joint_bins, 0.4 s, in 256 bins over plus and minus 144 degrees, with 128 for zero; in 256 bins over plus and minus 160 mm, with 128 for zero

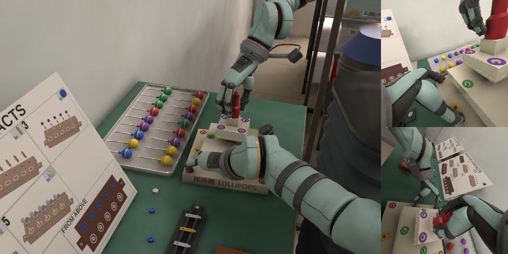R joints 40 47 -61 126 53 -78 65, 361 -74 949, 0 0 -100, 77 64 0, 25, tips 13 20 104, 20 57 106, 6 58 105. L joints 22 28 -54 96 32 -42 72, 398 4 834, -8 -54 -84, -98 20 -3, 81, tips 14 7 103, 20 -88 105, 5 -89 105. Torso joints 355. Base. Camera 403 713 1398, 6 -84 -54, -100 -8 2

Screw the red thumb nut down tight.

128 127 128 128 128 126 130 6 130 145 121 126 123 125 127 122 125 128 128 128 128 128 128 128 252 128 128 128 128 128 128 128 128 128 128 128 128 128
